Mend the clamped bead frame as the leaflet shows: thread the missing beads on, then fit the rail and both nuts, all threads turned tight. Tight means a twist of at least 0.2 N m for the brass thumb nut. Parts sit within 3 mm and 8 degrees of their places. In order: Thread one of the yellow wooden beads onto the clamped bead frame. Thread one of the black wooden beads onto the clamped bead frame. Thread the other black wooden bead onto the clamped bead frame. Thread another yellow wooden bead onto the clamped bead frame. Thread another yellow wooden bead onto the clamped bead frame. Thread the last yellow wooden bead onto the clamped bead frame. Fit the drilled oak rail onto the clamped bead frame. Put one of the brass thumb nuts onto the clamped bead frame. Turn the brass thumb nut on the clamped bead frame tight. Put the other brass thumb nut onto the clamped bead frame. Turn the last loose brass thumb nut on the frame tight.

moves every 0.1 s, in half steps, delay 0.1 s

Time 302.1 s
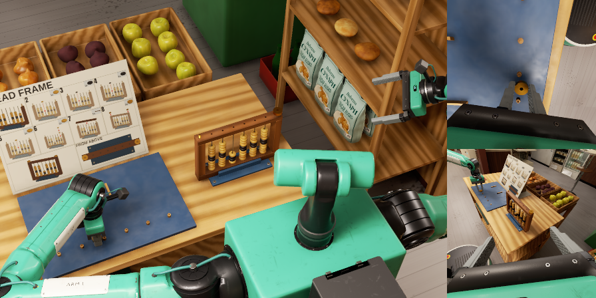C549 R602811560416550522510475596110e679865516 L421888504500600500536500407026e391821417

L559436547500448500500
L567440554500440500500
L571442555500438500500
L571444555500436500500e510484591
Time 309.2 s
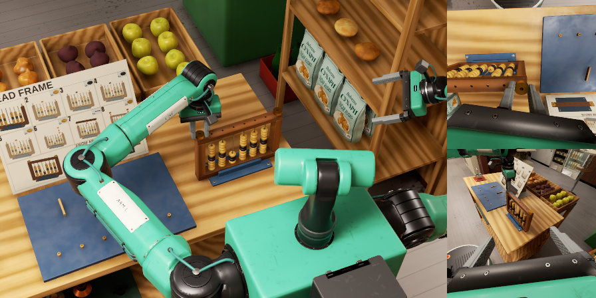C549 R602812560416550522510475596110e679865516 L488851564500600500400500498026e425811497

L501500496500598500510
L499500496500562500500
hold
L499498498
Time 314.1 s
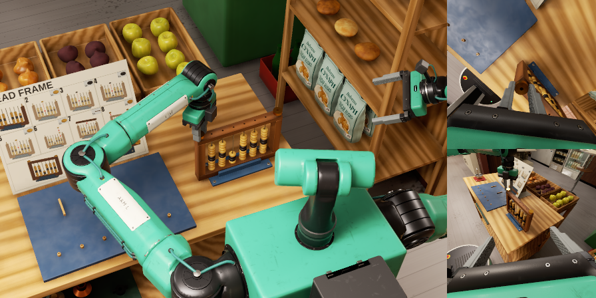C549 R603812560416550522510475596110e679865516 L488852564500600500561500579026e425808496

L499500498502608501500
L499500498500606500500
L501500498500608500500
L501500498500608500500
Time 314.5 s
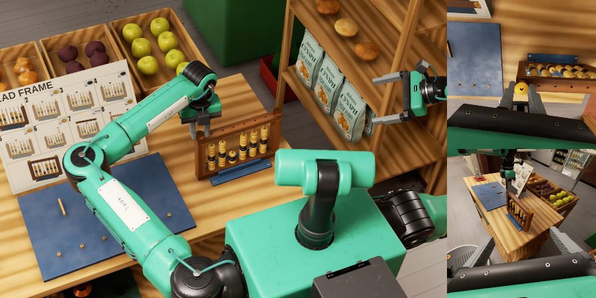C549 R602812560416550522510475596110e679865516 L488852564500600500600500509026e425809496

L501500498500608500500
L501500498500608500500
L501500498501608498500e500500500
L501500498501608498500
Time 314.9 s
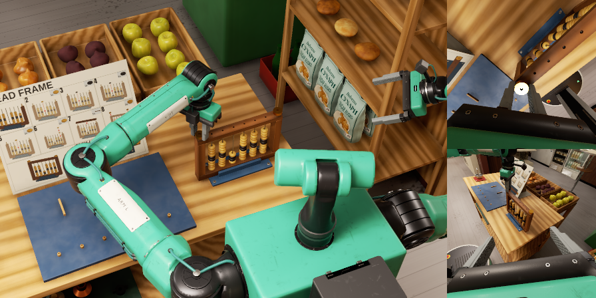C549 R602812560416550522510475596110e679865516 L488852564500600500574500433026e425809496

L501500498500608500500
L501500496500608500500
L501500496501606498500
L501500496501608498500
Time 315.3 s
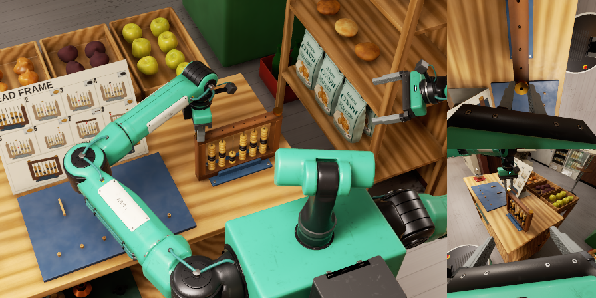C549 R602812560416550522510475596110e679865516 L488852564500600500501500400026e425810496

L501500496501608498500
L501500496500608500500
L501500496500608500500
L501500496500608500500
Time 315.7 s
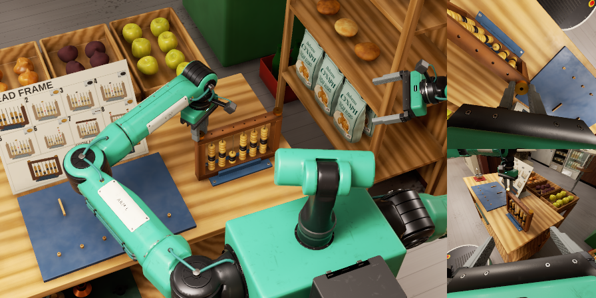C549 R603812560416550522510475596110e679865516 L488852564499600500427500431026e425810497

L501500496500608500500
L501500496498608499500
L501500496498608499500
L501500496500606500500
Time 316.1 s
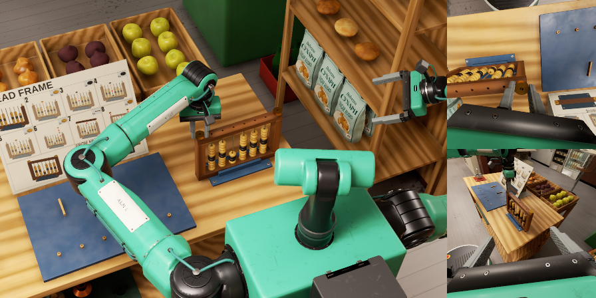C549 R603812560416550522510475596110e679865516 L488852564500600500400500507026e425811497

L501500496500600500510
L499500496500562500509
L499498498500522500500
L499498498
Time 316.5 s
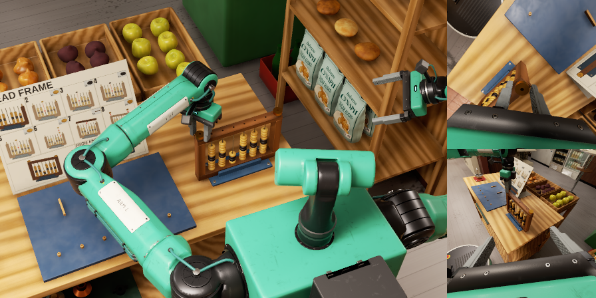C549 R603812560416550522510475596110e679865516 L488852564500600500415500552035e425812497

L499498498500492500500
L499498498500452500500
L499498498500412500500
L499498498500396500500e500494500
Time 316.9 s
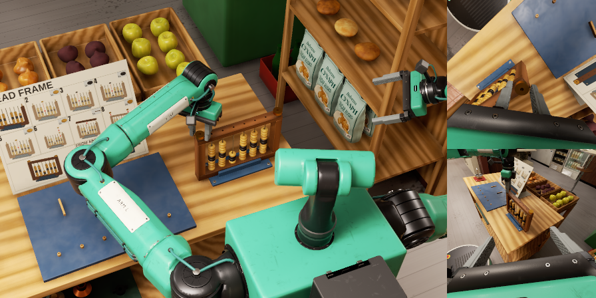C549 R603812560416550522510475596110e679865516 L488852564500600500402500520035e425812497

L499498498500394500500
L499498496500392500500
L499500496500392500500
L499498498502392501500
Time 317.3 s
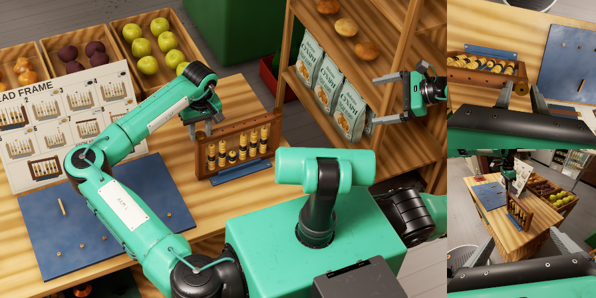C549 R603812560416550522510475596110e679865515 L488852563500600499419499442035e425811497

L499498498502392501500
L499498498501394498500
L499498498501394498500
L499498498500392500500e502492501
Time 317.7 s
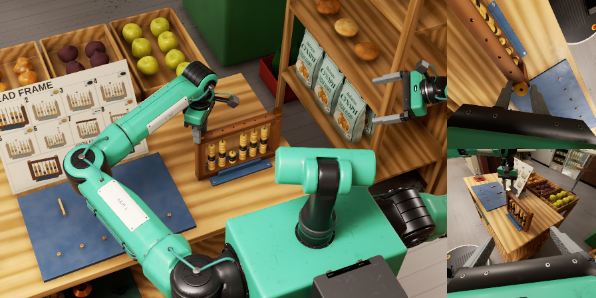C549 R603812560416550522510475596110e679865515 L488852564500600500487500401035e425811497

L499498498500392500500
L501498498500392500500
L499498498500392500500
L499498498500394500500
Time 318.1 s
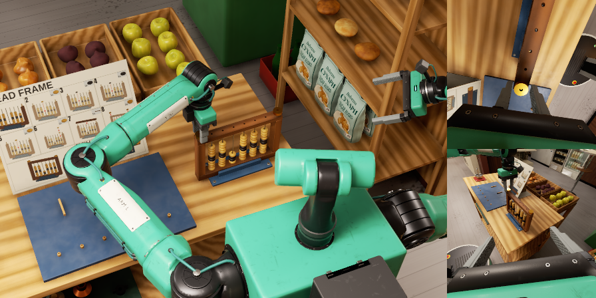C549 R603812560416550522510475596110e679865516 L488852564500600500564500423035e425809497

L499498498500394500500
L499498498500392500500
L499498496500392500500
L499498496500392500500
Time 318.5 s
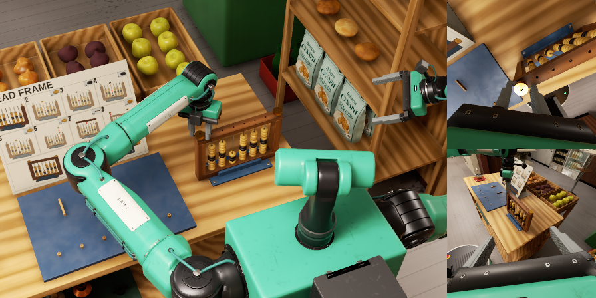C549 R603812560416550522510475596110e679865516 L488852564500600500600500494035e425809496

L499498498500392500500
L499498498500392500500
L499498498500394500500
L499498498500394500500
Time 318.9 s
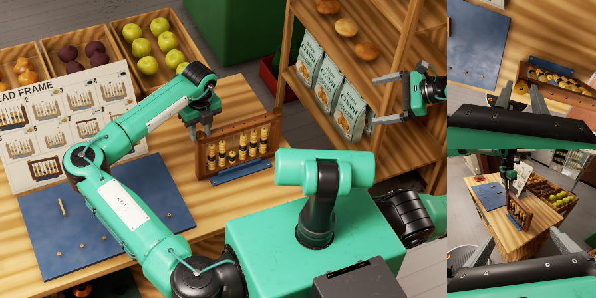C549 R603812560416550522510475596110e679865516 L488852564500600500572500569035e425808496

L499500498500392500500
L499500498500392500500e502490501
L499498498500392500500
L499498496500392500500
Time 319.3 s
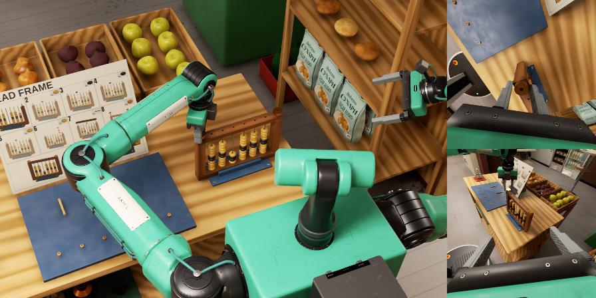C549 R603812560416550522510475596110e679865516 L488852564500600500498500600035e424806496

L499498496500400500500
L499498498500438500500
hold
hold
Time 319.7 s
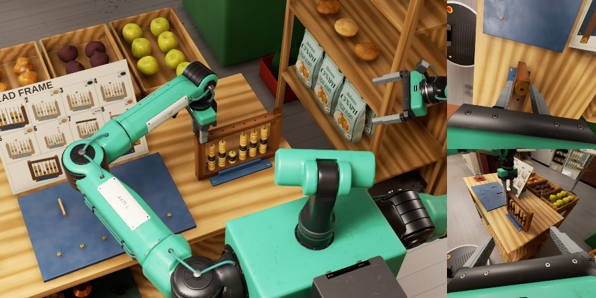C549 R603812560416550522510475596110e679865516 L488852564500600500452500588035e425806496

L499498498500500500465
hold
hold
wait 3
L499498496500546500500
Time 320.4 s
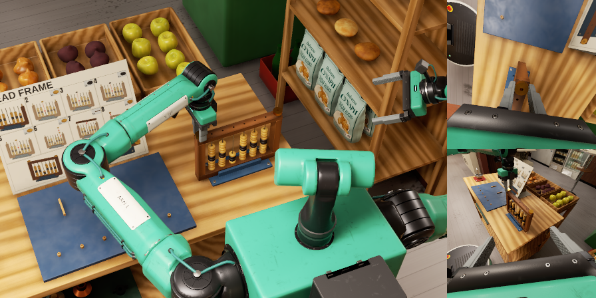C549 R603812560416550522510475596110e679865516 L488852564500600500452500588026e425806496

L499498496500592500500
L499498496500608500500
L499498496500608500500
L499498496500608500500
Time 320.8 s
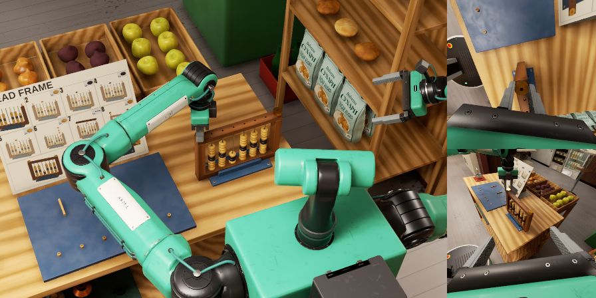C549 R603812560416550522510475596110e679865516 L488852564500600500515500599026e424807496

L501498498500608500500
L501498498500606500500
L501498498500606500500
L499498498500608500500
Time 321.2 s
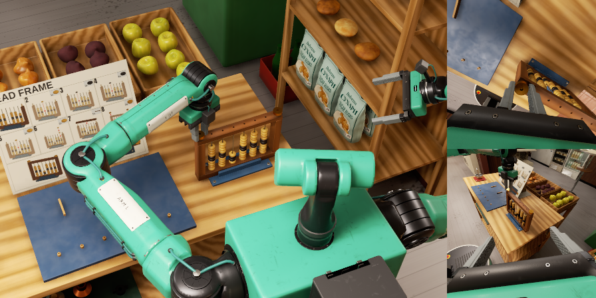C549 R602812560416550522510475596110e679865516 L488852564500600500582500557026e425808496

L499498498500608500500
L501498498500608500500
L501498498500608500500
L501498498501608498500
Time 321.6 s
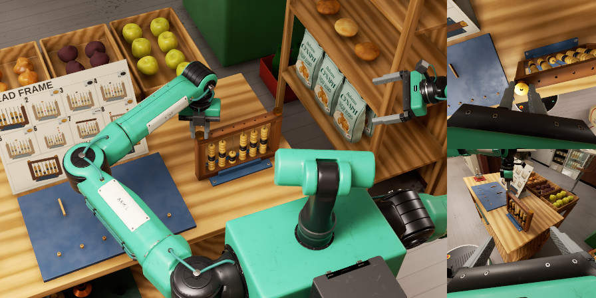C549 R602812560416550522510475596110e679865516 L488852564500600500598500478026e425809497

L501498498501608498500
L501498496501608498500e500498500
L501498496501608498500
L501498496500608500500
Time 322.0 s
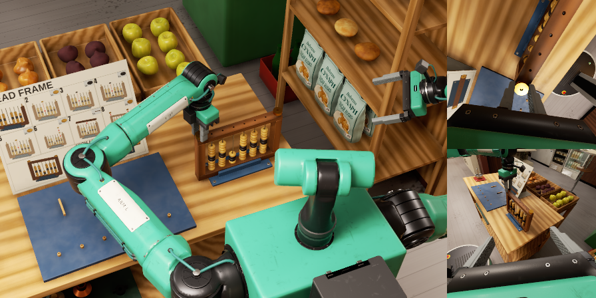C549 R602812560416550522510475596110e679865515 L488852564500600500550500413026e425809496

L501498496500606500500
L501498496500606500500
L501498496501608498500
L501498496501608498500
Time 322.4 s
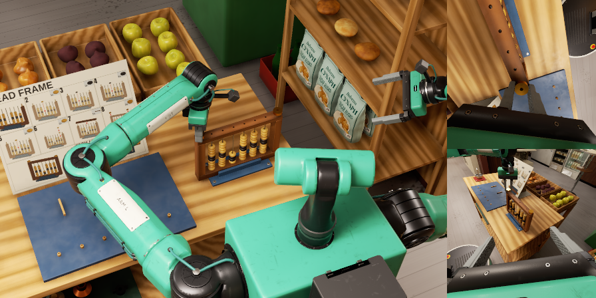C549 R602812560416550522510475596110e679865515 L488852564499600500471500404026e425810496

L501498496500608500500
L501498496500608500500
L501498496500608500500
L501498496500608500500
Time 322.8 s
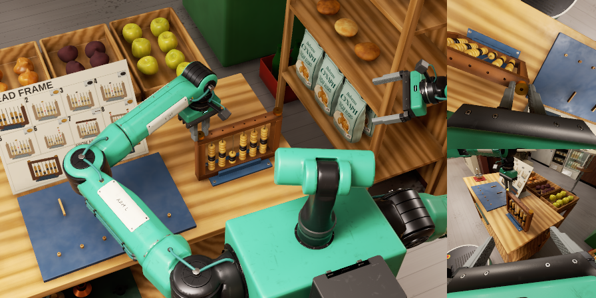C549 R602812560416550522510475596110e679865515 L488852564500600500410500456025e425811497

L501498496500608500500
L501498496500608500500
L501498496500600500510
L501498496500562500500
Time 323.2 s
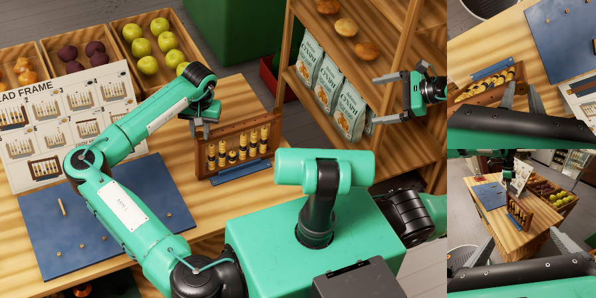C549 R602812560416550522510475596110e679865515 L488852564500600500407500536029e425812497

L499500498500514500500
L497500497500458500500
L497500497500412500500
L499498498500394500500
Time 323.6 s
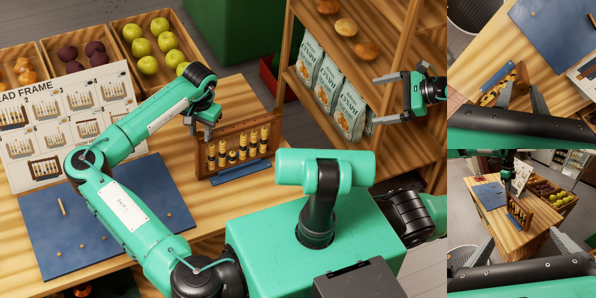C549 R603812560416550522510475596110e679865515 L488852564500600500405500530035e425812497

L499498498500392500500
L499498498500394500500e502490501
L499498498500394500500
L499496498501392498500
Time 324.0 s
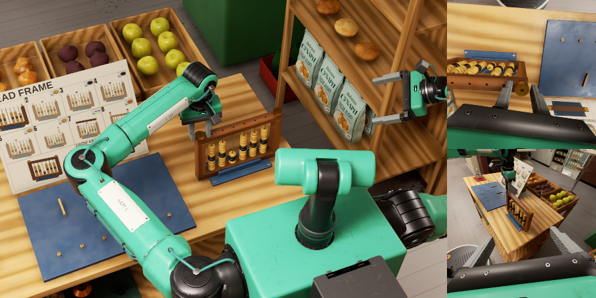C549 R603812560416550522510475596110e680865516 L488852564499600500413499451035e425810497

L499498498501392498500
L499498498500392500500
L499498496500392500500
L501498496500392500500
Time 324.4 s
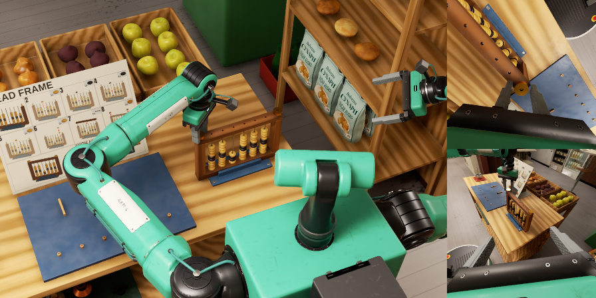C549 R602812560416550522510475596110e679865516 L488852564500600500477500403035e425810496

L499498498500394500500
L499498498500394500500
L499498498500392500500
L499498498500392500500
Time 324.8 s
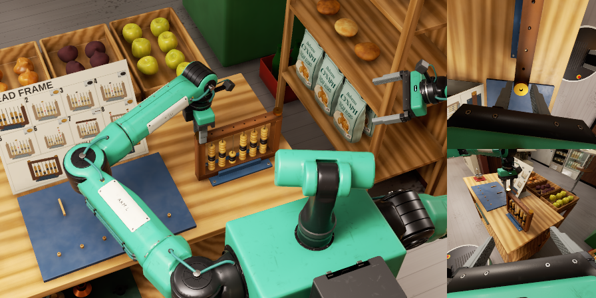C549 R603812560416550522510475596110e679865516 L488852563500600499555500417035e425809496

L499498498502392501500
L499498498502392501500
L499498498500392500500
L499498498500394500500
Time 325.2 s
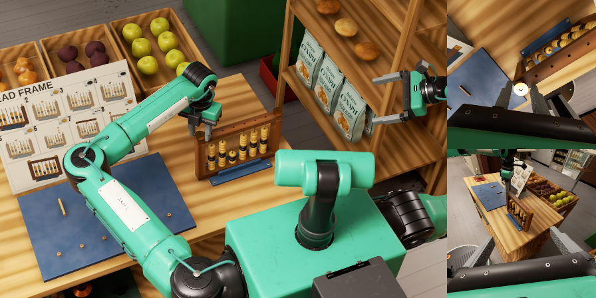C549 R603812560416550522510475596110e679865516 L488852564500600500599500484035e425809496

L499500498500394500500
L499500496500392500500
L499498496500392500500
L499498498500392500500
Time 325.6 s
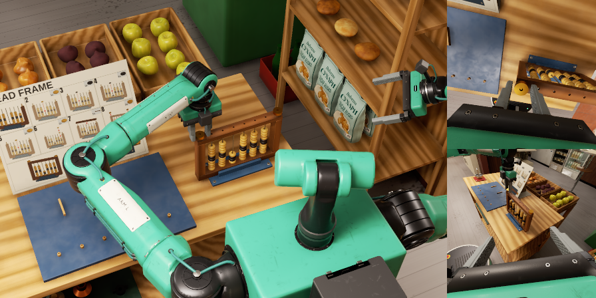C549 R603812560416550522510475596110e679865516 L488852563500600500579500562035e425808496

L499498498500392500500
L499498498500394500500
L499498498500394500500
L499498498500392500500
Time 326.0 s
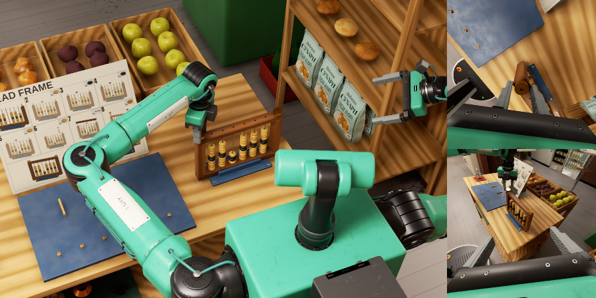C549 R603812560416550522510475596110e679865516 L488852564500600500509500600035e425808496

L499498498500400500500
L501498498500438500500
hold
hold
